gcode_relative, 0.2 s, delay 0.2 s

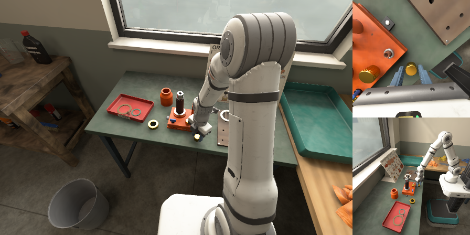R 462 83 15, 0 0 -100, -73 -69 0, 38. Base. Camera 1 156 684, 65 5 -75, 8 -100 0

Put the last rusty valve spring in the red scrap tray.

G91 G1 X0.1 Y0.0 Z11.7
